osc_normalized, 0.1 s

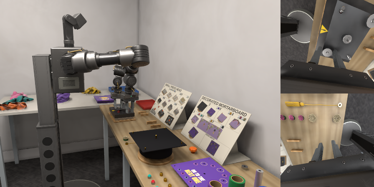R 417 -169 167, 0 0 -100, -95 -31 0, 29. L 387 126 110, 0 0 -100, 99 14 0, 37. Base. Camera 131 -1496 611, 25 94 -23, 97 -26 1

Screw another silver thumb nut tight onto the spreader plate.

[0.000, 0.000, 0.000, 0.000, 0.000, 0.000, 0.48, 0.000, 0.000, 0.000, 0.000, 0.000, 0.000, 0.99, 0.000, 0.000, 0.000]
